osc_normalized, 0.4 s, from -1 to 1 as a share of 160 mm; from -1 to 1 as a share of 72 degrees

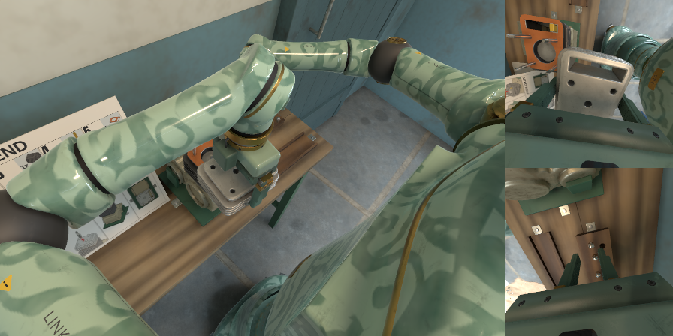R 527 -230 860, -1 4 -100, 100 0 -1, 34. L 335 4 1031, 0 1 -100, -99 11 0, 100. Base. Camera 177 209 1457, 30 -47 -83, -69 -71 15

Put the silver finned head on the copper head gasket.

[0.019, -0.023, -0.066, -0.026, -0.001, 0.006, 0.39, -0.028, -0.124, 0.020, -0.002, 0.000, 0.065, -0.64, 0.000, 0.000, 0.000]
